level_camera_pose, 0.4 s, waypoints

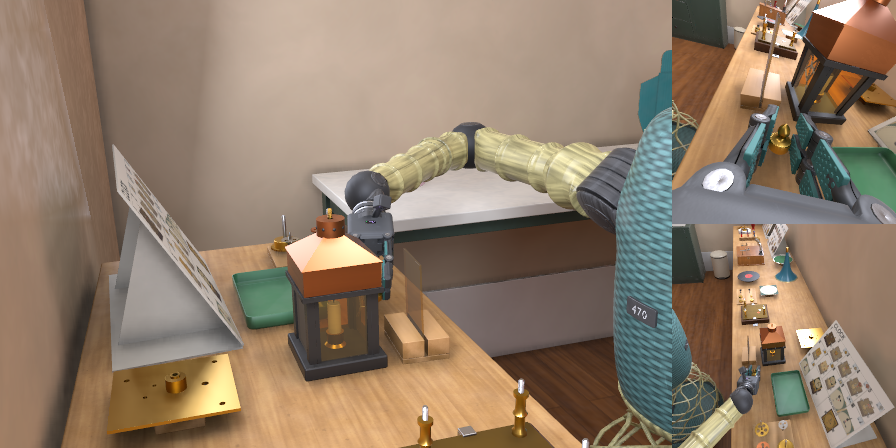R 47 408 1024, 0 44 -90, -100 -1 0, 27. Camera 462, -1 28 96, 100 4 0
R512602506500544410400499500027

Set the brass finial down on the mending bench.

R512606507500532405400499500000
